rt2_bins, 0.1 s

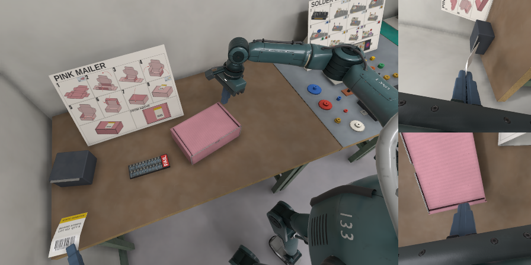R 578 -160 937, 4 18 -98, 98 -19 1, 0. L 508 495 948, 99 -10 -13, -12 6 -99, 0. Base. Camera 232 261 1572, 41 -34 -85, -69 -72 -5

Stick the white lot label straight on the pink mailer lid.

0 128 128 128 128 128 128 255 131 110 128 128 128 130 255 128 128 128
